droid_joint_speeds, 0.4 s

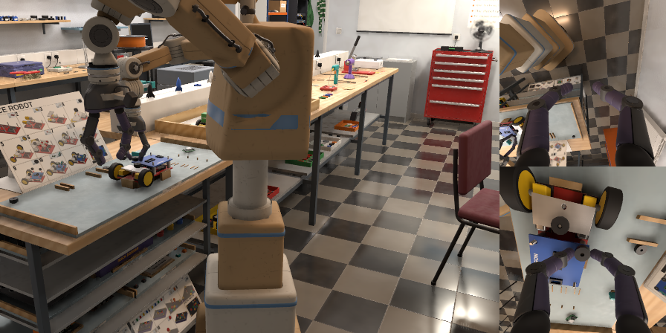R joints 84 50 -100 93 -75 -5 156, 384 -371 88, 0 0 -100, 92 -39 0, 23, tips 0 -21 147, 0 19 147. L joints 139 46 -122 128 -75 29 37, 308 307 301, 0 -1 -100, 63 78 0, 31, tips 0 24 146, 0 -23 147. Torso joints 611. Base. Camera 88 1237 588, -6 -95 -32, -100 6 2

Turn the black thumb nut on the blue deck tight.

[0.00, 0.00, 0.00, 0.00, 0.00, 0.00, 0.00, 0.76, 0.000, -0.001, 0.000, 0.000, 0.007, 0.001, 0.00, 0.00, 0.00, 0.00, 0.00, 0.00, 0.00, 0.75, 0.000, 0.000, 0.000, 0.000, 0.000, 0.000, 0.000, 0.000, 0.000, 0.000]
